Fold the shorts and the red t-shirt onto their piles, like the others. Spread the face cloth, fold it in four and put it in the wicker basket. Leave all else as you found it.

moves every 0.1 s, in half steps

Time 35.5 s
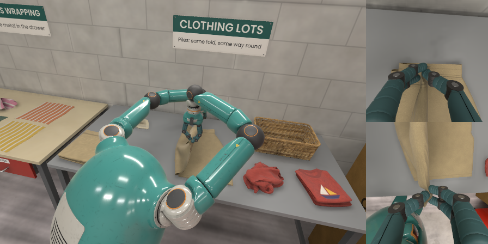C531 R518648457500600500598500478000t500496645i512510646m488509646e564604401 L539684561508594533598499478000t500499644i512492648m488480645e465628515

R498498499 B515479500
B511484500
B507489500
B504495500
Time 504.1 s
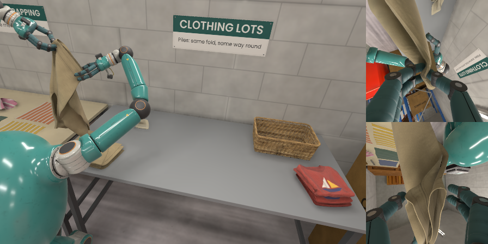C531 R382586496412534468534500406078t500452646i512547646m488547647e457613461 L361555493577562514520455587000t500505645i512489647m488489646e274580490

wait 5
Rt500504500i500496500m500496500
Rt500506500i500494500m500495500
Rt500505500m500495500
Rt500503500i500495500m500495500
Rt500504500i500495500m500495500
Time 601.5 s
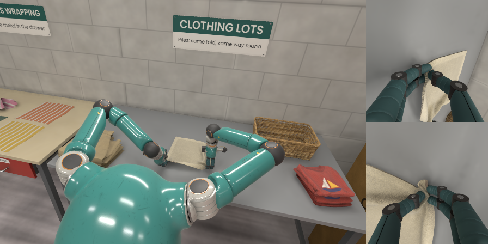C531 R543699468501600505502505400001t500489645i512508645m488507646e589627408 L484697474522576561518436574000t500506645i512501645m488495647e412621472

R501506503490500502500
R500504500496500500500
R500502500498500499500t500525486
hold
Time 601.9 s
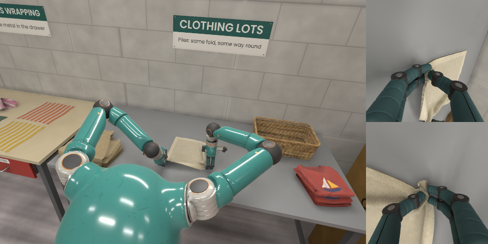C531 R543699468500600500502500400001t500489645i512508645m488507646e588628410 L484697474522576561518436574000t500506645i512501645m488495647e412621472

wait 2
Rt500524486
Rt500515492i500492496m500491495
Rt500495498i500509500m500509499
Rt500481500i500521501m500521500
Rt500478501i500522501m500523501
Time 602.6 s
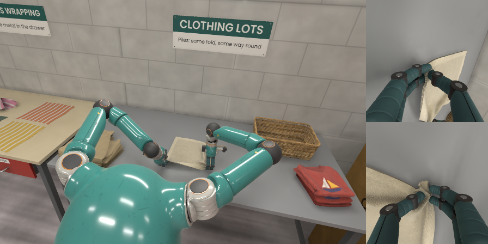C531 R543699468500600500502500400013t500485644i512515646m488514645e588628410 L484697474522576561518436574000t500506645i512501645m488495647e412621472

Rt500479501i500518501m500519501
Rt500492500i500508500m500509500
Rt500499500i500502500m500502500
hold
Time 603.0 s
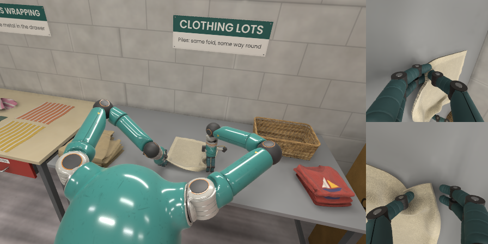C531 R543699468500600500502500400047t500467645i512531647m488531646e588628410 L484697474522576561518436574000t500506645i512501645m488495647e412621472

R502500496i500499500
R501502494
R501502494
R501502494
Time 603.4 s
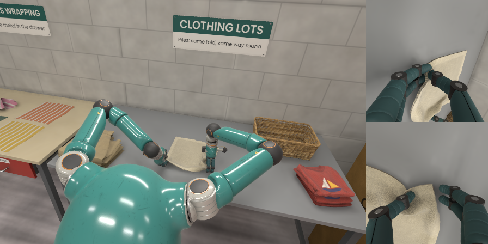C531 R544700467500600500502500400045t500468645i512531647m488530646e588628409 L484697474522576561518436574000t500506645i512501645m488495647e412621472

R499502493
R499502493
R501502494
R501502494
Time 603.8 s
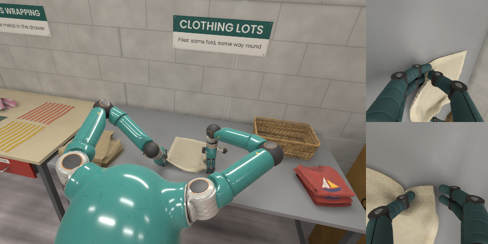C531 R544700466500600500502500400045t500468645i512531647m488530646e589628408 L484697474522576561518436574000t500506645i512501645m488495647e412621472

R501500494
R501500494
R500502491
R500502491
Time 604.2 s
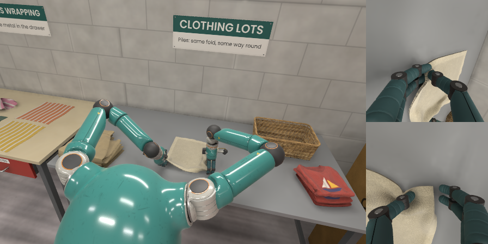C531 R544700464500600500502500400045t500468645i512531647m488530646e590628407 L484697474522576561518436574000t500506645i512501645m488495647e412621472

R501500494
R500500496
hold
hold
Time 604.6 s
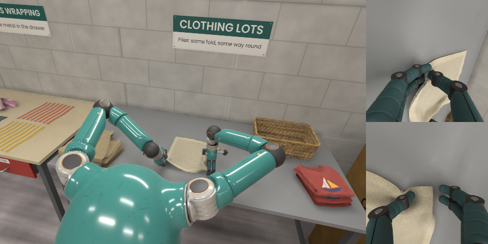C531 R544700463500600500502500400045t500468645i512531647m488530646e590628406 L484697474522576561518436574000t500506645i512501645m488495647e412621472

hold
R501502498
R503502497t500500501
R507502494
R508502493
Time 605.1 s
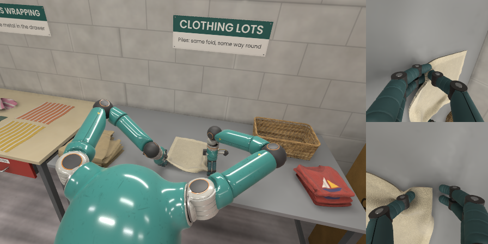C531 R545701462500600500502500400045t500468646i512531647m488530646e590628405 L484697474522576561518436574000t500506645i512501645m488495647e412621472

R509502491
R512502488
R515502487
R514502489
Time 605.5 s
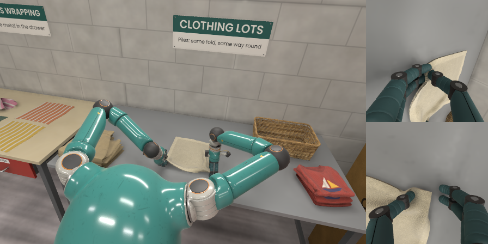C531 R547701460500600501502501400045t500468646i512531647m488530646e592628402 L484697474522576561518436574000t500506645i512501645m488495647e412621472

R512502488t500501499
R513502486
R512502488
R511502490
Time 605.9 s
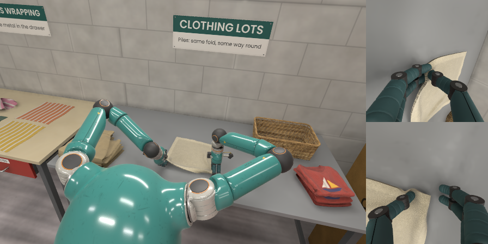C531 R550701457500600500502500400045t500469645i512531647m488530646e594627399 L484697474522576561518436574000t500506645i512501645m488495647e412621472

R508502493
R507502494
R504502495
hold
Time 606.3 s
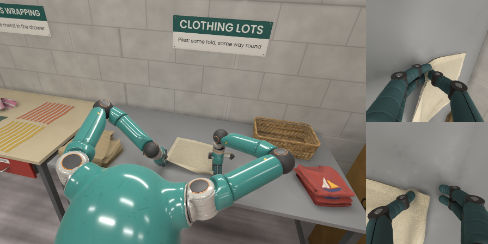C531 R551701456500600500502500400045t500468645i512531647m488530646e594627397 L484697474522576561518436574000t500506645i512501645m488495647e412621472

hold
Rt500501501
hold
Rt500499501i500501500m500501500 Lt500478487i500512493m500518490
Lt500497495i500495499m500501497
Rt500498500 Lt500519499i500481501m500481499
Rm500501500 Lt500523501i500474502m500480500
Lt500530502i500471503m500473500
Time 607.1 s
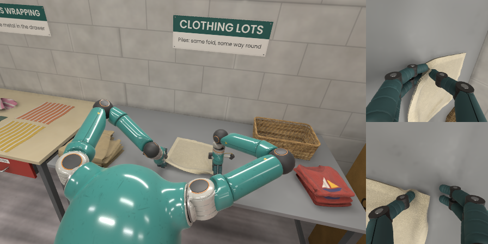C531 R551701456500600500502500400046t500468646i512531647m488531646e594627397 L484697474522576561518436574015t500518644i512488645m488483646e412621472

Lt500518501i500477501m500483500
Rt500498500 Lt500508500i500488500m500492500
Lt500501500i500495500
Lt500498500
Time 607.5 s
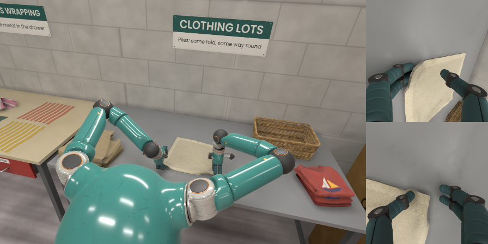C531 R551701456500600500502500400047t500467645i512531647m488531646e594627397 L484697474522576561518436574049t500534646i512468646m488468646e412621472

hold
Lt500499500
hold
R501494503
R501482503497498501500 L496500498
R499468502 L488494488
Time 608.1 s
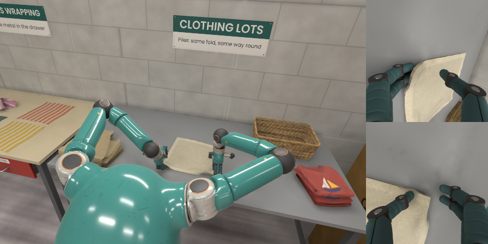C531 R551699456500600500503500400048t500466645i512531647m488531646e594627397 L484697474522576561518436574048t500533646i512468646m488468646e412621472

R498456499t500501500 L477482474
R499452506500504500500 L479468475493500501500
R500458520500508500500 L492456490482502505500e468456488
R499468530500510500500 L501454503474502508500
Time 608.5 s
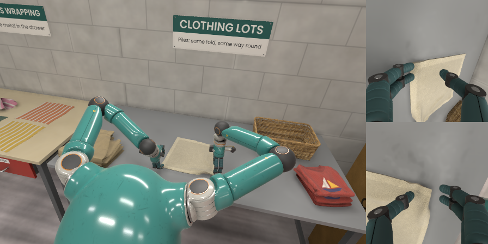C531 R551690458500600499500499400047t500467646i512531647m488531646e594624397 L480691470521580556520441578048t500533646i512468646m488468646e407615470

R500476539500512500500 L506458505474502508500
R499482541500512500500 L511468505475502506500
R498486539500510500500 L513482510478502505500
R499490535501510503500 L516490518480502506500
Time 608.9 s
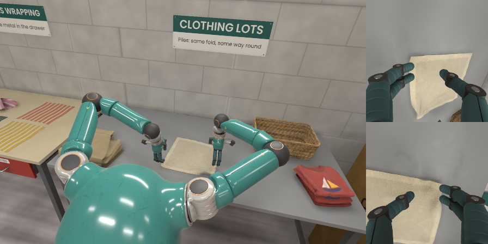C531 R550685466499600499492499400047t500467646i512531647m488531646e591624404 L482684471517590540524457587048t500533646i512468646m488468646e403611469

R501492536501512503500 L520494524480502506500
R501494536501510503500e486494522 L525496531480502506500
R499494535501510503500 L530496540480502504500
R500494533501510503500 L534496546480502504500
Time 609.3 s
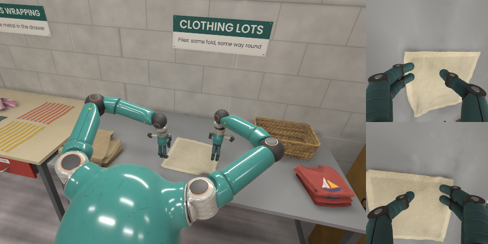C531 R550683474497600500484499401047t500467646i512531647m488531646e588623408 L487683477513596525527473592048t500533646i512468646m488468646e406613470

R500496533501510503500 L538498552480502506500
R500496533501510503500 L542498561480502506500
R500496533501512503500 L546498567482502505500
R498498532501510503500 L545500565483502503500
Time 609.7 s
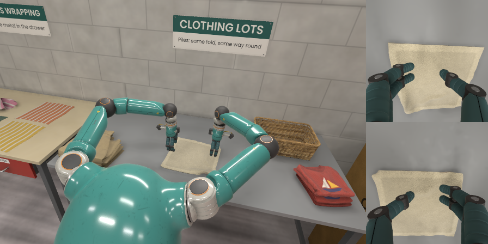C531 R551682481494600500475499403047t500467646i512531647m488531646e585624413 L496682490509599509529489595048t500533646i512468646m488468646e418619471

R498498528501508503500 L541498559485502504500
R502500521502506501500 L534498551489502504500
R501500516502504501500 L526500540493500501500
R499500511502504501500 L515500525496500500500
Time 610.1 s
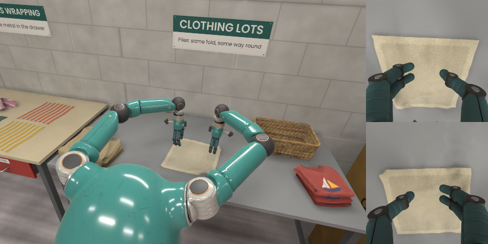C531 R550682486493600501471499404047t500467646i512531647m488531646e582625416 L504682500507600498531500595048t500533646i512468646m488468646e433625469

L506500511
hold
hold
hold
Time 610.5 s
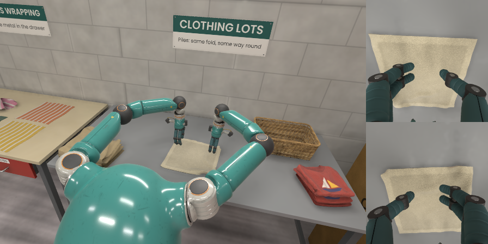C531 R550682487493600502470500405047t500467646i512531647m488531646e582625417 L505682501507600498531500595048t500533646i512468646m488468646e435625468

R498510495498500499500 L495508498
R495520491 L489518495501500503500
R493532490499500497500 L485532493
R492538488500500496500 L484540493501500503500
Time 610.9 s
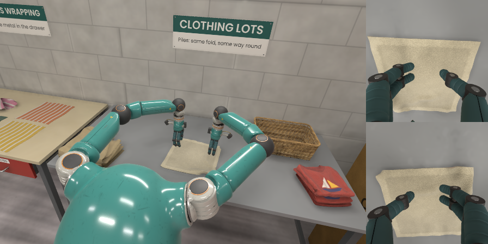C531 R550686486494600501470499405047t500467646i512531647m488531646e582626417 L503686500505600498531500595048t500533646i512468646m488468646e432626469

R493544490 L485546493501500503500
R498544495499500497500 L493544497501500503500
R499542497 L498540499
R498536499 L501534498
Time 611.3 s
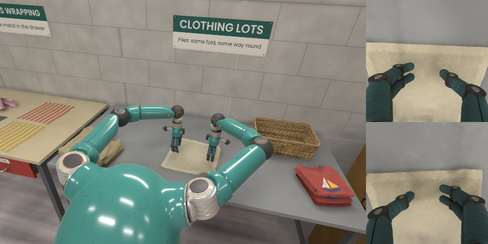C531 R549696484496600500470499405047t500467646i512531647m488531646e583630417 L501696500504600499531500595048t500533646i512468646m488468646e430631471

R498526499 L500526500
R500518500 L498520499
R500508500
R500502500 L500502500
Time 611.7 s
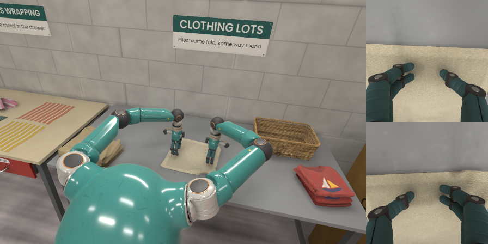C531 R549700484496600500470499405047t500467646i512531647m488531646e583632417 L501700499504600499531500595048t500533646i512468646m488468646e430633471

hold
hold
R500502500
R500504500 L500504500
R500506500 L500506500
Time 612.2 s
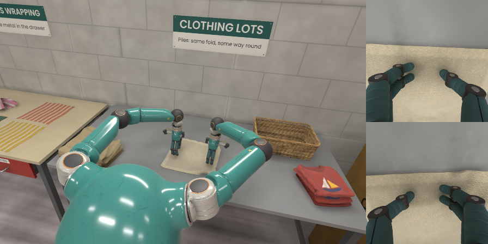C531 R549700484496600501470499405047t500467645i512531647m488531646e583632417 L501700499504600499531500595048t500533646i512468646m488468646e430633471

R500506500 L500506500
L502506501
R500506500 L502506501
L500506500
L500508500
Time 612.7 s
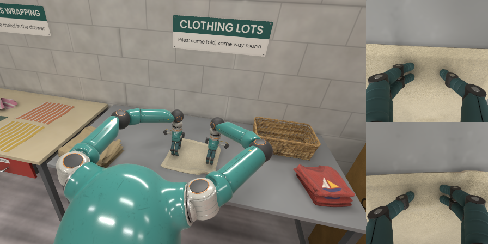C531 R548700484496600501470500405047t500467645i512531646m488532646e583632417 L501701500504600499531500595048t500533646i512468646m488468646e431634471

L500506500
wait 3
Rt500505500i500496500m500496500 Lt500495500i500505501m500505501
Lm500505500
Ri500495500m500495500 Lt500495500
Rt500505500i500495500m500495500 L500508500t500495500i500505500m500506500
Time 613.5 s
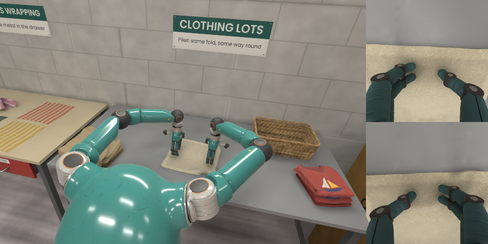C531 R548700484496600501470500405041t500471645i512529646m488529646e583632417 L501701499504600499531500595040t500529646i512471647m488472647e431634471

Rt500505500 Lt500495500i500506500
Rt500505500i500496500m500496500 Lt500495500m500505500
Rt500505500i500496500m500496500 L501506503t500495500i500505500m500505500
Rt500505500i500496500m500496500 Lt500495500i500505500m500505500
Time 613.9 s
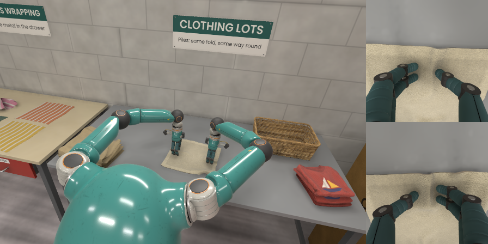C531 R548700484496600501470500405032t500476645i512525646m488524646e583632417 L501701499504600499531500595031t500524646i512476647m488476647e431634471

R502508501t500505500i500496500m500496500 L500506500t500495500i500505500m500505500
Rt500505500i500496500m500496500 Lt500495500i500505500m500505500
R501506498t500505500i500496500m500496500 Lt500495500i500505500m500505500
Rt500505500m500496500 Lt500495500i500505500m500505500
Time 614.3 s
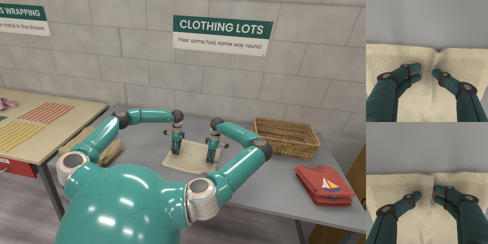C531 R548701484496600501470500405022t500481645i512521646m488520646e583632417 L501701499504600499531500595020t500519646i512481646m488481647e431634471

Rt500505500i500496500m500496500 Lt500495500i500504500m500505500
Rt500504500m500496500 Lt500495500i500504500m500505500
Rt500504500i500497500m500496500 Lt500495500i500504500m500505500
Rt500504500i500497501m500496500 L499508502t500495500i500504500m500505500
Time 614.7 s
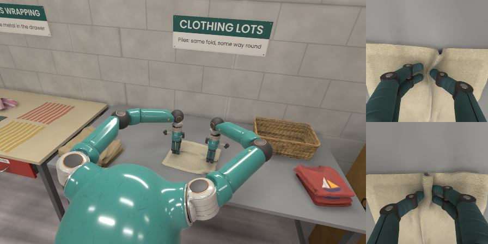C531 R548701484496600501470500405014t500486645i512517646m488516646e583632417 L501701499504600499531500595010t500513646i512486646m488486647e431634471

Rt500504500i500497501m500496500 Lt500495500i500504500m500505500
Rt500505500i500496501m500495500 Lt500494500i500504501m500505500
Rt500501500i500495500m500495500 L500506500t500498499i500504500m500506500
Ri500494500m500494500 Li500505500m500501500
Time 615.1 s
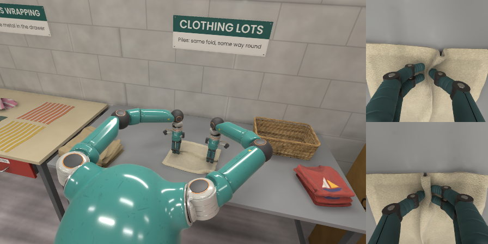C531 R548700484496600501470500405011t500487646i512515647m488515647e583632417 L501701499504600499531500595006t500512647i512488647m488489647e431634471

Ri500494499m500493499 Li500506499m500501499
Ri500494499m500494499 Li500506500
R502506501i500499499m500493499 Li500506499
Lt500489495i500507497m500508497
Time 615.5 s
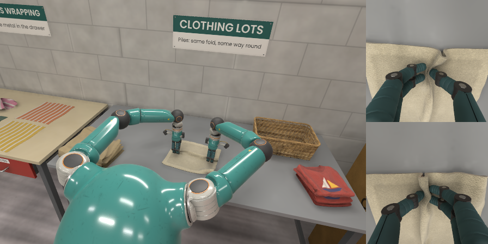C531 R548700484496600501470500405008t500486646i512512647m488509647e583632417 L501701499504600499531500595006t500513646i512491647m488489647e431634471

Rm500494500 Lt500479490i500514493m500516494
Rm500494499 Lt500472484i500520489m500521490
Ri500501500m500493499
Rt500506498i500498500m500495498 L500508500
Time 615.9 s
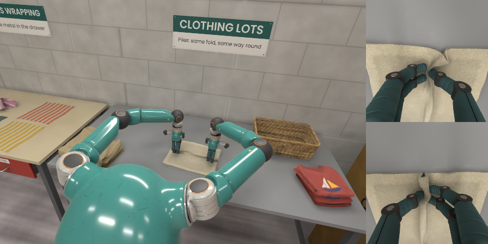C531 R548700484496600501470500405007t500486646i512513646m488506648e583632417 L501701499504600499531500595001t500511645i512493646m488493646e431634471

Rt500516493i500490496m500488494 Li500518491
Rt500525487i500483493m500481490
Rt500527485i500481491m500478488 L500506500499500502500
Rt500525486i500485493
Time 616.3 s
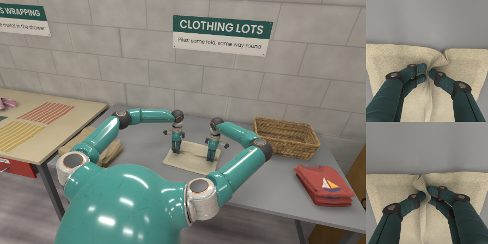C531 R548700484496600501470500405000t500490645i512508644m488506647e583632417 L501701499503600499531500595001t500511645i512492646m488493646e431634471

hold
R500508500 L498508499
hold
R502506501
L500506500
hold
L500508500
hold
hold
hold
L498506499
hold
hold
L500508500
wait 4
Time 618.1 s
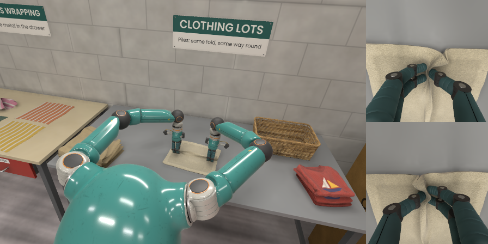C531 R548700484496600501470500405000t500490645i512508644m488506647e583632417 L501701499503600499531500595001t500511645i512492646m488493646e431634471

R501496498 L500494500500500500500
R503482499503500499500 L500480500503500499500
R502466501505500498500 L499462502503500497500
R501452503507500499500 L499448502504500495500
